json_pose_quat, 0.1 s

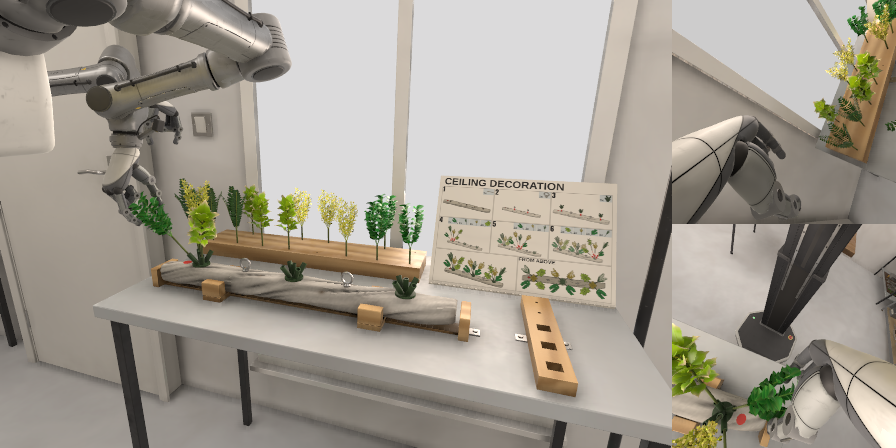R 417 79 175, 46 -11 -88, -88 11 -47, 36, tips 13 15 134, 17 85 135, 7 48 67, -11 46 60. L 673 270 315, 11 24 -97, -91 42 0, 36, tips 13 -14 134, 16 -86 136, 7 -47 80, -11 -44 71. Base. Camera -230 -679 397, 88 38 -27, 39 -92 0
{"right": {"position": [0.417, 0.079, 0.175], "rotation": [0.141, -0.638, 0.730, -0.199], "gripper": 0.036, "thumb": [0.013, 0.015, 0.134], "index": [0.017, 0.085, 0.135], "middle": [0.007, 0.048, 0.067], "ring": [-0.011, 0.046, 0.060]}, "left": {"position": [0.673, 0.270, 0.315], "rotation": [0.109, -0.533, 0.836, 0.071], "gripper": 0.036, "thumb": [0.013, -0.014, 0.134], "index": [0.016, -0.086, 0.136], "middle": [0.007, -0.047, 0.080], "ring": [-0.011, -0.044, 0.071]}, "base": [0.000, 0.000, 0.000]}

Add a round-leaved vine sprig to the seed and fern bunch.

{"right": {"position": [0.415, 0.081, 0.173], "gripper": 0.037, "middle": [0.007, 0.048, 0.068], "ring": [-0.011, 0.045, 0.061]}, "left": {"position": [0.694, 0.241, 0.303], "gripper": 0.034, "thumb": [0.012, -0.016, 0.134], "index": [0.016, -0.083, 0.136], "ring": [-0.011, -0.044, 0.070]}}
